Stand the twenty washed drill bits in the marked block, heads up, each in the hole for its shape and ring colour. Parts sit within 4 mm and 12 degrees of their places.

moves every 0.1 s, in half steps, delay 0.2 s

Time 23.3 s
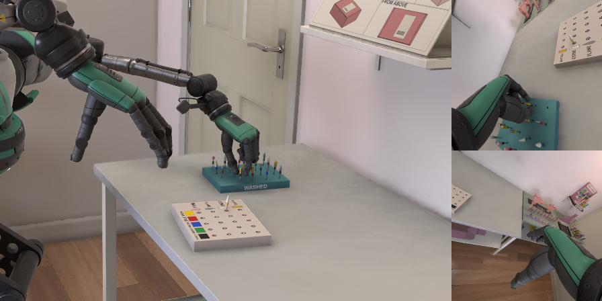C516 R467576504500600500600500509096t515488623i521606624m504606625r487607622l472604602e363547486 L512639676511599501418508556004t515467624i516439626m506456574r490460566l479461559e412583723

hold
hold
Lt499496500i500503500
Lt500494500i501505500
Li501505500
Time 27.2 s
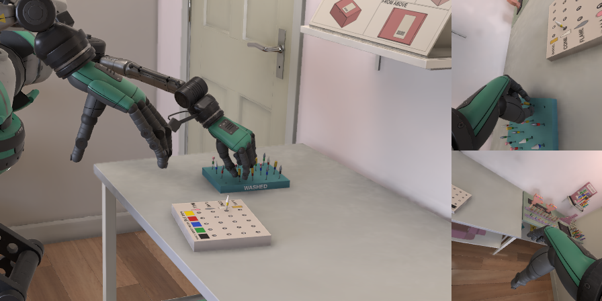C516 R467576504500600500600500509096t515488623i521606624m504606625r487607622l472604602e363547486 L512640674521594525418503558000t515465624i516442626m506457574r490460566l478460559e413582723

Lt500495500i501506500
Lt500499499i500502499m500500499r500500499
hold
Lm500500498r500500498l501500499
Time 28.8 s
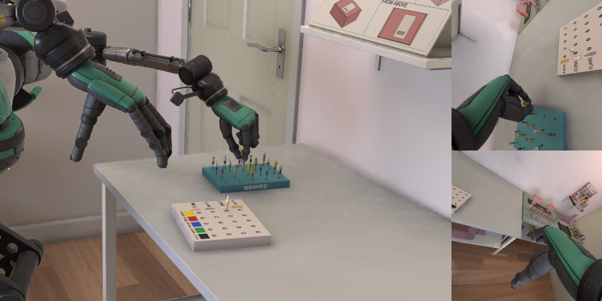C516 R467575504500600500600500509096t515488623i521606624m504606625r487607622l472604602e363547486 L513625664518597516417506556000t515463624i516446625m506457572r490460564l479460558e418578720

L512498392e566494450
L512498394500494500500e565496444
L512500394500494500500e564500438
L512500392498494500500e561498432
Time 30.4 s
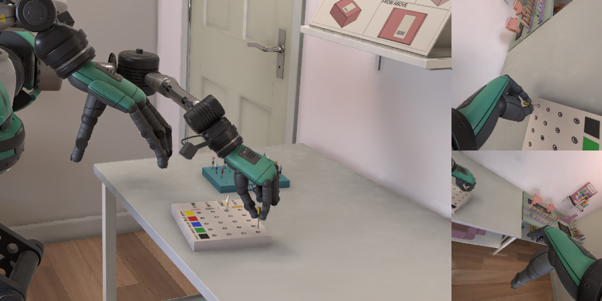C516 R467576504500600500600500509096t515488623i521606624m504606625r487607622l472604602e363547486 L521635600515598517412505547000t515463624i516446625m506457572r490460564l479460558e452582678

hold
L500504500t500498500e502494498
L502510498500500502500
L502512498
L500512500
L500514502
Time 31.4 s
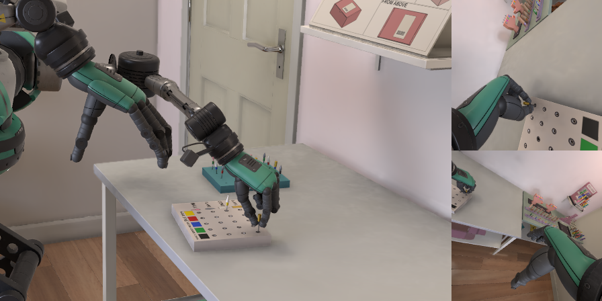C516 R467576504500600500600500509096t515488623i521606624m504606625r487607622l472604602e363547486 L521639599514598517412505547000t515463625i516445626m506457572r490460564l479460558e452583677

hold
Lt500499500i500501500
Lt500499500i500501500
Lt500501500i500499500
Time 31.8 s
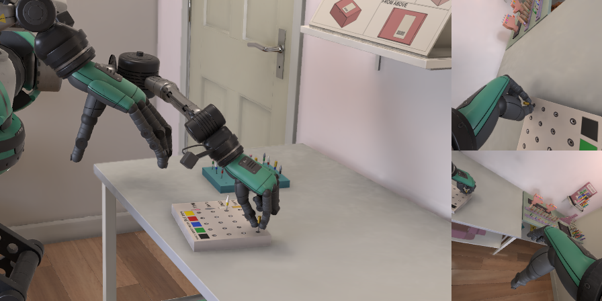C516 R467576504500600500600500509096t515488623i521606624m504606625r487607622l472604602e363547486 L521639599514598517412505547000t515463625i516445626m506457572r490460564l479460558e452583677

Lt500502500i500498500
Lt500503500i500497500
Lt500504500i499496500
Li499495500m500500501r500500501l500500501
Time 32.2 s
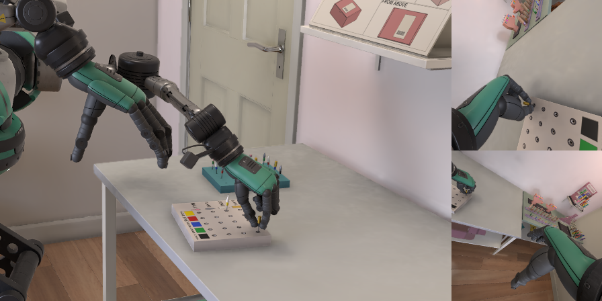C516 R467576504500600500600500509096t515488623i521606624m504606625r487607622l472604602e363547486 L521639599514598517412505547000t515464625i516444626m506457572r490460564l479460558e452583677

hold
Lm500500501
Lm500500501r500500501
L498490500
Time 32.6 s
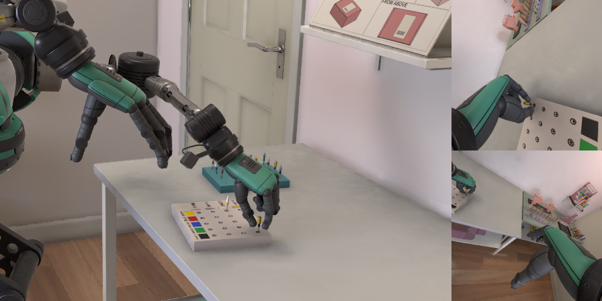C516 R467576504500600500600500509096t515488623i521606624m504606625r487607622l472604602e363547486 L521639599514598517412505547004t515467625i515439626m506456573r490460565l479460559e452583677

L498472500
L498454514
L499444539502502498500
L498452569e478474561
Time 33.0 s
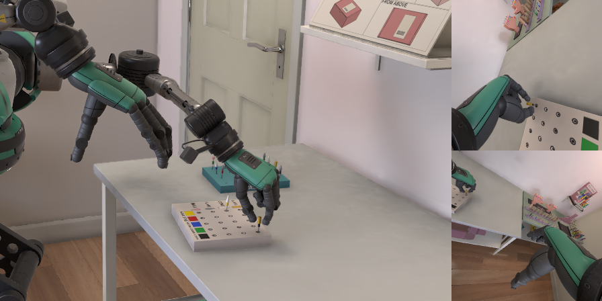C516 R467576504500600500600500509096t515488623i521606624m504606625r487607622l472604602e363547486 L521634600514598517412505547005t515467625i515439626m506456574r490460566l479460559e452581678

L497472596500504498500e466484581
L497490612500506498500e455496591
L496498618500506498500e447502591
L496500618500506498500e442502583
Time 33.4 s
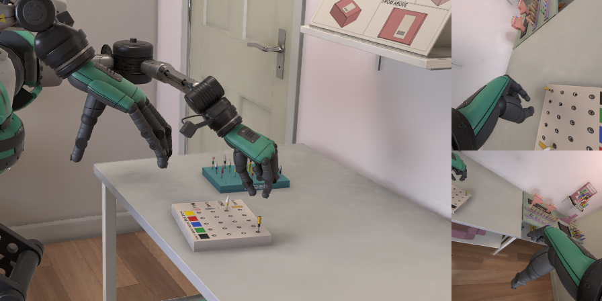C516 R467576504500600500600500509096t515488623i521606624m504606625r487607622l472604602e363547486 L521627618517597516413507549005t515467625i515439626m506456574r490460566l479460559e445578694

L496500616499506496500e438500576
L496500614499506496500
L496500616500506498500
L498500618500504498500
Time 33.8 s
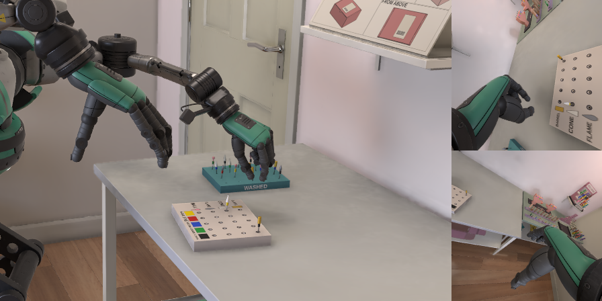C516 R467576504500600500600500509096t515488623i521606624m504606625r487607622l472604602e363547486 L520627642520597515416509553005t515467625i515439626m506456574r490460566l479460559e432579710

L498500616500504498500
L497502610499504496500e442496539
L498508602500504498500
L498516580500502498500
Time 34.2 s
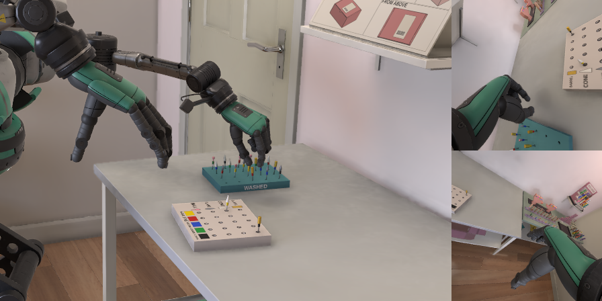C516 R467576504500600500600500509096t515488623i521606624m504606625r487607622l472604602e363547486 L519628666523596514418511556005t515467625i515439626m506456574r490460566l479460559e419579720

L498524547500502500500
L500522520
hold
hold
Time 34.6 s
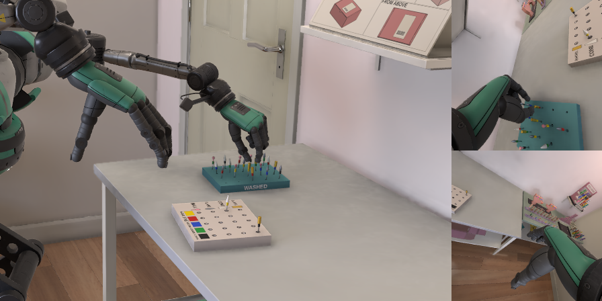C516 R467576504500600500600500509096t515488623i521606624m504606625r487607622l472604602e363547486 L519632678523596513419512557005t515467625i515439626m506456574r490460566l479460559e414580723

L500498500
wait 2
L500522500
L502542500
L502544500
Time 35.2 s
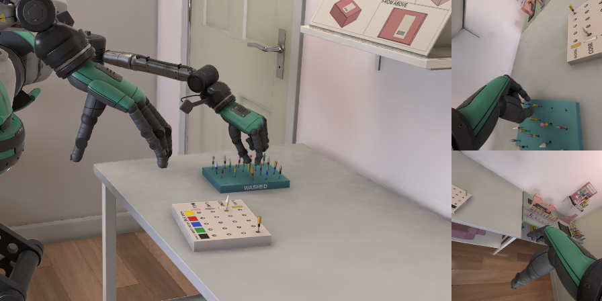C516 R467576504500600500600500509096t515488623i521606624m504606625r487607622l472604602e363547486 L519632678523596513419512557005t515467625i515439626m506456574r490460566l479460559e414581723

L502526500500500498500
L500510500
hold
hold
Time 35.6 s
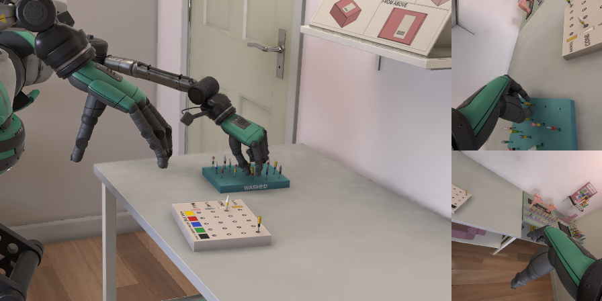C516 R467576504500600500600500509096t515488623i521606624m504606625r487607622l472604602e363547486 L519640678524596513419512557005t515467625i515439626m506456574r490460566l479460559e414583722

L500500500
Lt500496500i500504500
Lt500494500i501506500
Lt500494500i501506500
Lt500494500i501507500
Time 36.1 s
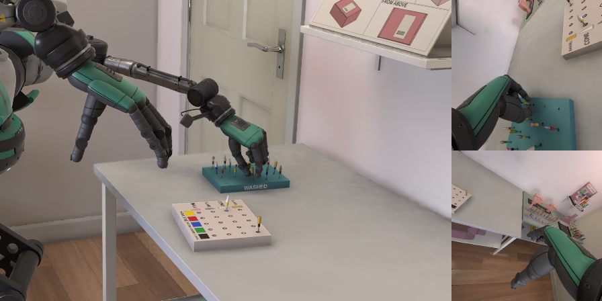C516 R467576504500600500600500509096t515488623i521606624m504606625r487607622l472604602e363547486 L519640678524596513419512557002t515466625i516440626m506456574r490460566l479460559e414583722

Lt500494500i501506500
Lt500498499i500503499
Lm500500499r500500499l500500499
Li500501499
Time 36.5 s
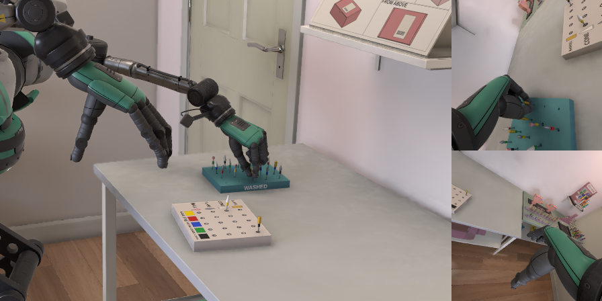C516 R467576504500600500600500509096t515488623i521606624m504606625r487607622l472604602e363547486 L519640678524596513419512557000t515461626i516445627m506456574r490460566l479460559e414583722

Li500499499
Lt501496499m500500499
L500496502499500504500
L502490502497500507500
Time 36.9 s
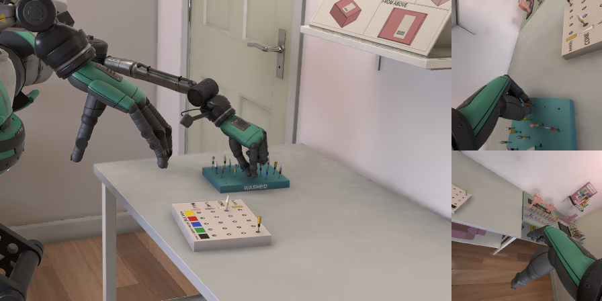C516 R467576504500600500600500509096t515488623i521606624m504606625r487607622l472604602e363547486 L519640678524596513419512557000t514464625i516448626m506456573r490460565l479460558e414583722

L502476502497500507500
L500464498
L497444484
L496432466500498500500e508476497
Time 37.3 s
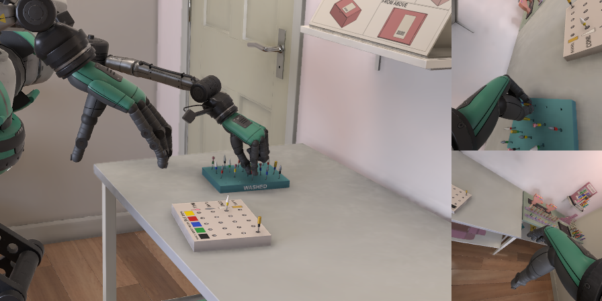C516 R467576504500600500600500509096t515488623i521606624m504606625r487607622l472604602e363547486 L520637678520597512418510557000t515464625i516448626m506456573r490460565l479460558e415582722

L494442434500496500500e519476491
L492466406500494500500
L489488390500494500500
L490494388500494500500
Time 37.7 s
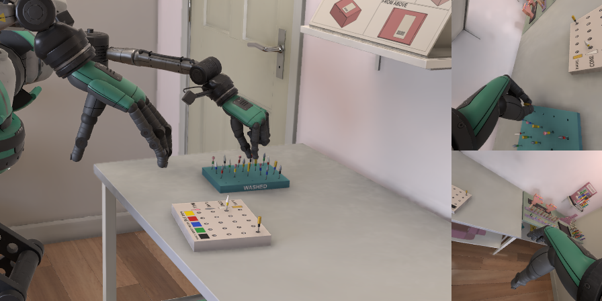C516 R467576504500600500600500509096t515488623i521606624m504606625r487607622l472604602e363547486 L519625669520597512417510555000t515464625i516448626m506456573r490460565l479460558e419578720

L488498388498492500500
L488500388498492500500e557496453
L488504386498494500500e558494447
L491508390500494500500
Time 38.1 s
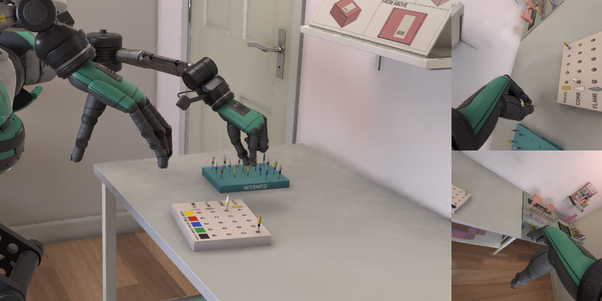C516 R467576504500600500600500509096t515488623i521606624m504606625r487607622l472604602e363547486 L517624645519597512415510551000t515464625i516448626m506456573r490460565l479460558e430578712

L492524406500494500500
L493540428
L495544460498498500500
L497536484
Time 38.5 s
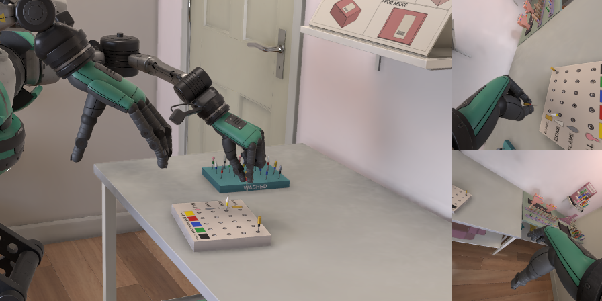C516 R467576504500600500600500509096t515488623i521606624m504606625r487607622l472604602e363547486 L515628624518597514412510547000t515464625i516448626m506456573r490460565l479460558e440579701

L500520498
L500506500500500500500
hold
hold
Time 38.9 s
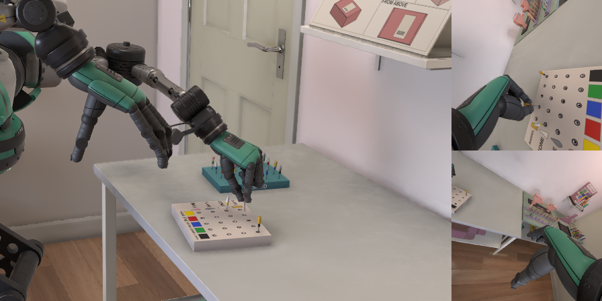C516 R467576504500600500600500509096t515488623i521606624m504606625r487607622l472604602e363547486 L514634621518598513412510546000t515464625i516448626m506456573r490460565l479460558e441582699

hold
L500506500505500507500
L502512498511500514500
L501514496
L502512498
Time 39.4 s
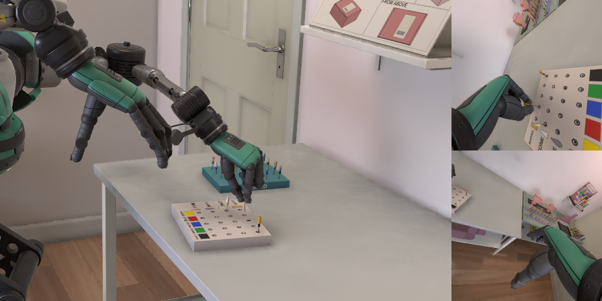C516 R467576504500600500600500509096t515488623i521606624m504606625r487607622l472604602e363547486 L514635621515598515412506547000t515464625i516448626m506456573r490460565l479460558e443582697

L500514502e502498498
L500514502500500500500
L500508500
hold
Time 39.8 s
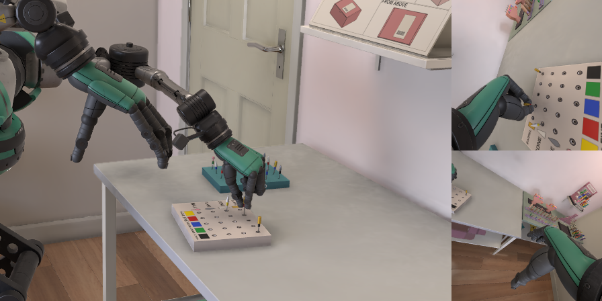C516 R467576504500600500600500509096t515488623i521606624m504606625r487607622l472604602e363547486 L515638621512598518412502547000t515464625i516448626m506456573r490460565l479460558e443581696

hold
hold
Lt501497499r500500499
Lt500499500i500499500r500500499
Lt500501500r500500501
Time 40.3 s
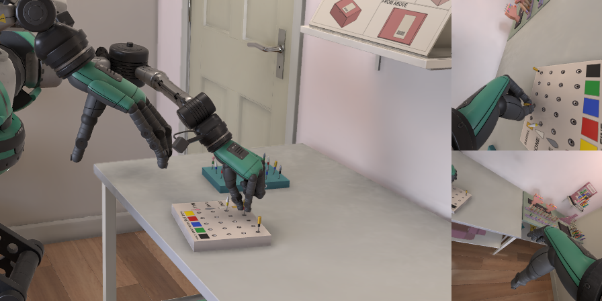C516 R467576504500600500600500509096t515488623i521606624m504606625r487607622l472604602e363547486 L515639621512598518412502547000t515464625i516448626m506456573r490460565l479460558e443582696

Lt500501500i500498501r500500501
Lt500501500i499496501
Lt500502500i499495501
Lt500505500i498490501
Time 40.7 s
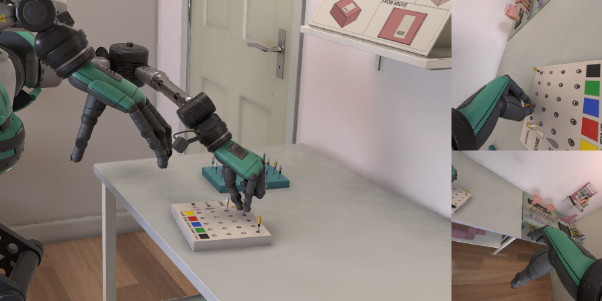C516 R467576504500600500600500509096t515488623i521606624m504606625r487607622l472604602e363547486 L515639621512598518412502547000t515466625i517448626m506456573r491460565l479460558e443582696

Lt500504499i498489500m500500501l500500501
Lt500501499
Lt501498499i500496498
Lt500498500i500500499m500500501
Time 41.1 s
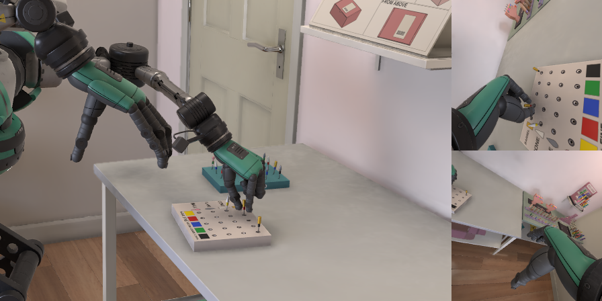C516 R467576504500600500600500509096t515488623i521606624m504606625r487607622l472604602e363547486 L515639621512598518412502547006t515470625i515440627m506456573r491460565l479460559e443582696

hold
L500498500t500499500r500500501
L500484500
L501466504
L504448522
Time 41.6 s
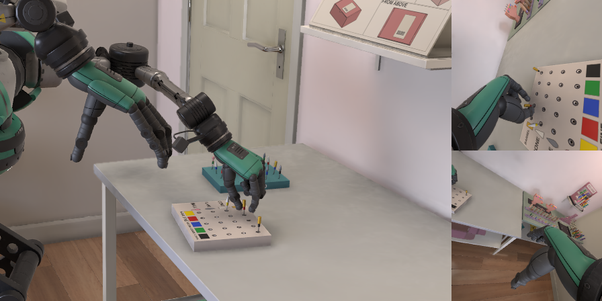C516 R467576504500600500600500509096t515488623i521606624m504606625r487607622l472604602e363547486 L515639621512598518412502547005t515468625i515439626m506456574r491460566l479460559e443581696

L510444545500502502500
L517460574500504502500
L523482597500506502500
L525496607498506500500e458496550
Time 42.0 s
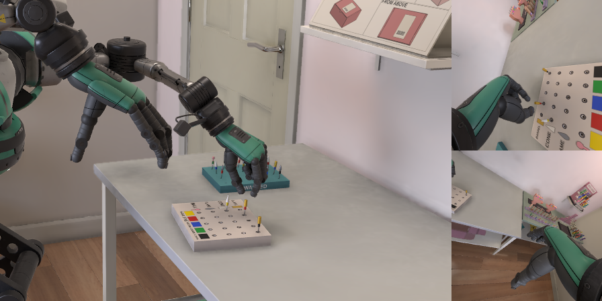C516 R467576504500600500600500509096t515488623i521606624m504606625r487607622l472604602e363547486 L516629627511598518412502548005t515467624i515439626m506456574r491460566l479460559e440578701

L525498609498508500500
L525498607500508500500
L525500607500506502500
L525502607500506502500
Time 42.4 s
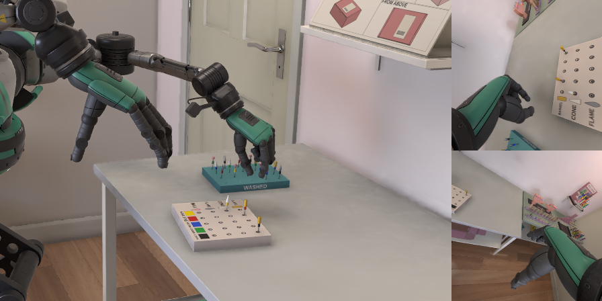C516 R467576504500600500600500509096t515488623i521606624m504606625r487607622l472604602e363547486 L521627649512598516415502552005t515467624i515439626m506456574r491460566l479460559e431578711

L527500607500506500500
L523506597500506500500e484502513
L518512582e489502508
L512520555500502500500e493506505
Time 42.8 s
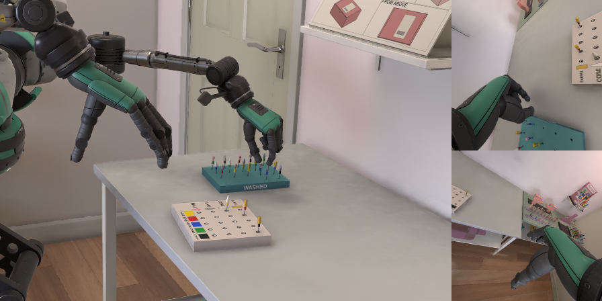C516 R467576504500600500600500509096t515488623i521606624m504606625r487607622l472604602e363547486 L526628668511598516417501555005t515467624i515439626m506456574r491460566l479460559e427579714

L507524527
L503516508
hold
hold
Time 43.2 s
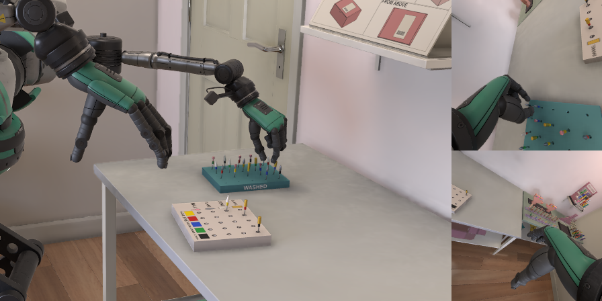C516 R467576504500600500600500509096t515488623i521606624m504606625r487607622l472604602e363547486 L529632681511598515418501557005t515467624i515439626m506456574r491460566l479460559e426580715

hold
hold
L500500500
hold
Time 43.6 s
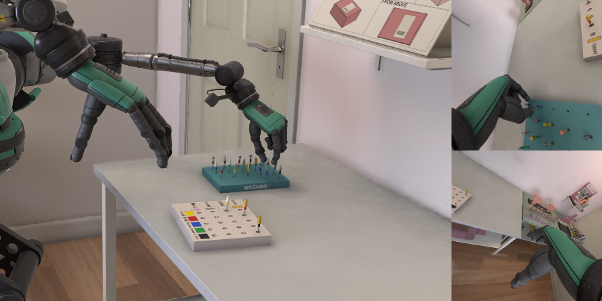C516 R467576504500600500600500509096t515488623i521606624m504606625r487607622l472604602e363547486 L529632681512598515418501557005t515467624i515439626m506456574r491460566l479460559e426580715

hold
L498518500
L498536500
L498538500
L498524500
L498512500
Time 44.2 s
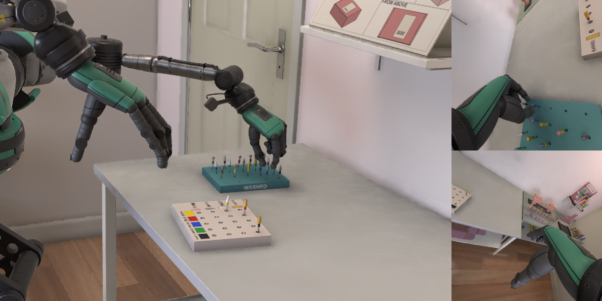C516 R467576504500600500600500509096t515488623i521606624m504606625r487607622l472604602e363547486 L528637681512598515418501557005t515467624i515439626m506456574r491460566l479460559e426582715

hold
hold
hold
Lt500495500i501505500
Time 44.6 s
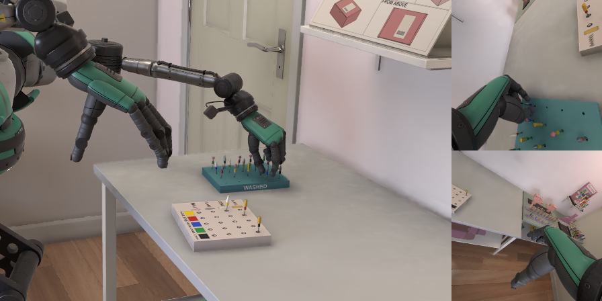C516 R467576504500600500600500509096t515488623i521606624m504606625r487607622l472604602e363547486 L528639681512598515418501557005t515467624i515439626m506456574r491460566l479460559e425583715

hold
Lt500495500i501506500
Lt500495500i500506500
Lt500495500i500505500
Lt500499499i500502499
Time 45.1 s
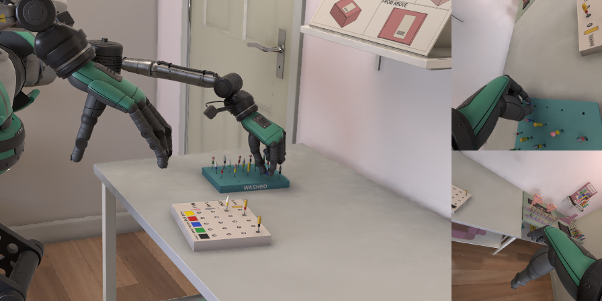C516 R467576504500600500600500509096t515488623i521606624m504606625r487607622l472604602e363547486 L528639681512598515418501557000t515462625i516445626m506456574r491460566l479460559e425583715

Li500502499m500500499r500500499
Ll500500499
Li500499499r500499498
Lm500500499
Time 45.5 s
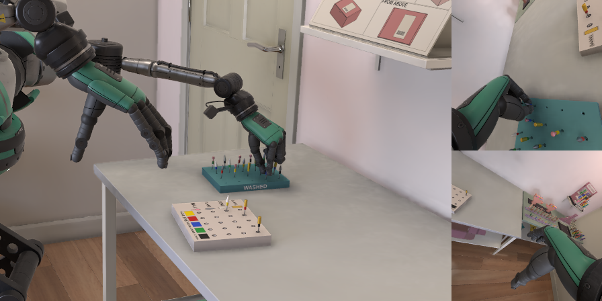C516 R467576504500600500600500509096t515488623i521606624m504606625r487607622l472604602e363547486 L528639681512598515418501557000t515464625i517448626m506456574r491460566l479460559e425583715

hold
L498496500
L498492500499500496500
L498484500499500494500
L498474500
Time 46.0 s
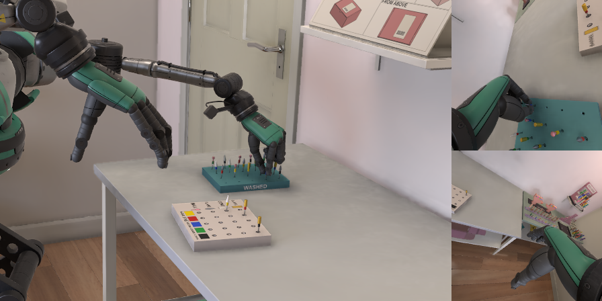C516 R467576504500600500600500509096t515488623i521606624m504606625r487607622l472604602e363547486 L528639681512598515418501557000t515465625i517448626m507456573r491459564l478460558e425583716

L497456496
L493438483
L484438458500498500500e502472500
L475452429
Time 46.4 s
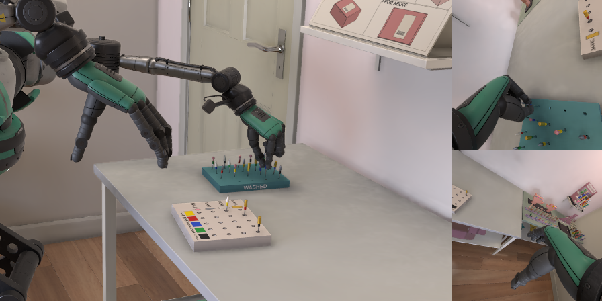C516 R467576504500600500600500509096t515488623i521606624m504606625r487607622l472604602e363547486 L528632680514598515418503557000t515465625i517448626m507456573r491459564l478460558e424581717

L466474409500496500500
L464490401500496500500
L464498399500496502500
L464500399500496502500
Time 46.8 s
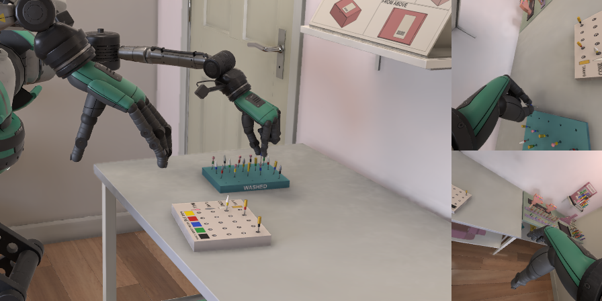C516 R467576504500600500600500509096t515488623i521606624m504606625r487607622l472604602e363547486 L523624668514598515417503555000t515465625i517448626m507456573r491459564l478460558e425577716

L462500399500494500500e530492474
L462500399500494500500e537490467
L462500397498494500500e538492463
L464500397498496500500
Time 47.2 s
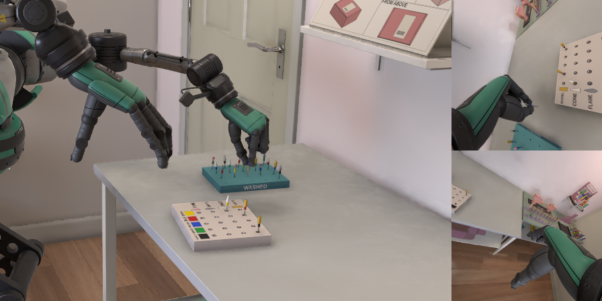C516 R467576504500600500600500509096t515488623i521606624m504606625r487607622l472604602e363547486 L515624644513598516415503552000t515465625i517448626m507456573r491459564l478460558e432576710

L464502399500496500500
L462508401500496500500
L466518411500496500500
L473534428500496500500e534508449
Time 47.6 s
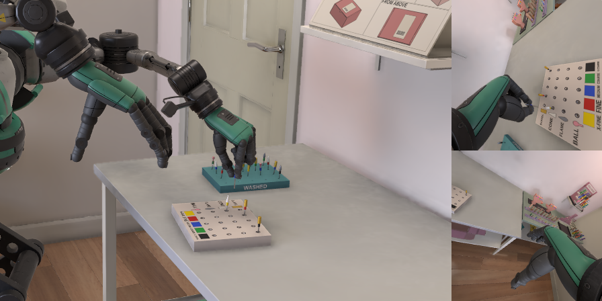C516 R467576504500600500600500509096t515488623i521606624m504606625r487607622l472604602e363547486 L507624623513598516413503549000t515465625i517448626m507456573r491459564l478460558e440576700

L483544452
L492538477
L497526494
hold
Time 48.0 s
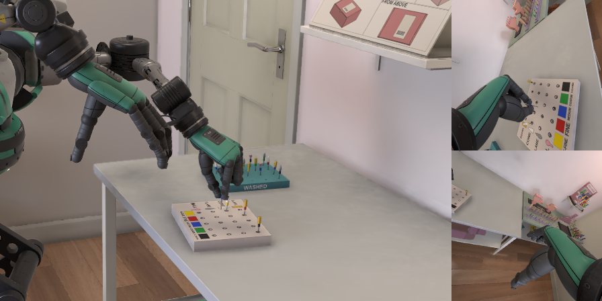C516 R467576504500600500600500509096t515488623i521606624m504606625r487607622l472604602e363547486 L503631609512598517412503547000t515465625i517448626m507456573r491459564l478460558e445579693

L500502500
hold
hold
hold
L500500500499500496500
